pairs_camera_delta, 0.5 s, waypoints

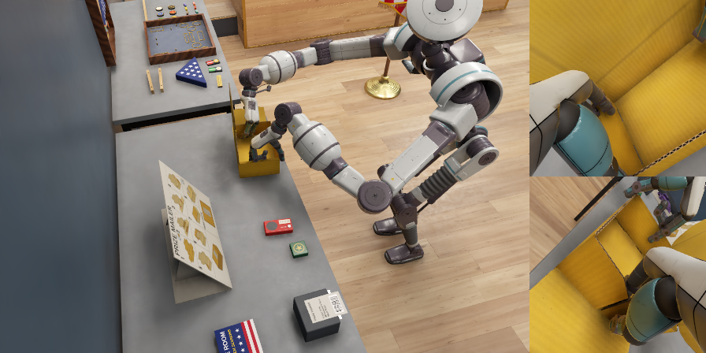R -84 -198 1953, -29 72 63, 19 69 -70, 0, tips 18 47 152, 30 64 153, 6 65 154. L 4 -65 1760, 14 76 64, 98 -17 -2, 76, tips 22 10 151, 22 -120 155, 9 -54 93. Base. Camera 1303, -2 -69 -72

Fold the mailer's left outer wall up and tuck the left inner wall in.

R: position x=-1 y=+12 z=+16 rotation rx=+1.1 ry=+0.4 rz=-0.5 thumb thumb_x=+6 thumb_y=+22 thumb_z=-8 index index_x=-1 index_y=-12 index_z=-5 middle middle_x=+1 middle_y=-8 middle_z=-3 | L: position x=+2 y=+15 z=+8 rotation rx=+0.9 ry=+6.3 rz=-7.9 grip=-2 thumb thumb_x=+1 thumb_y=-1 thumb_z=+0 index index_x=-6 index_y=+3 index_z=-1 middle middle_x=+0 middle_y=+0 middle_z=+0 | base forward=+0 left=+0 turn_left=+0.0
